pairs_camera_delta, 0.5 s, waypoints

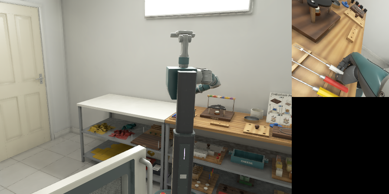R 424 196 2148, -11 92 39, 85 29 -44, 12, tips 15 32 125, 21 60 126, 4 60 126, -12 60 122, -28 61 109. Base. Camera 1523, 1 -97 -23

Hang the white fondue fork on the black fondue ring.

position x=+2 y=-28 z=-6 rotation rx=+0.8 ry=+1.1 rz=+1.9 grip=-12 thumb thumb_x=+0 thumb_y=+9 thumb_z=-3 index index_x=+0 index_y=-6 index_z=-2 middle middle_x=+0 middle_y=-2 middle_z=-1 ring ring_x=+0 ring_y=-5 ring_z=+0 little little_x=+1 little_y=-6 little_z=+0
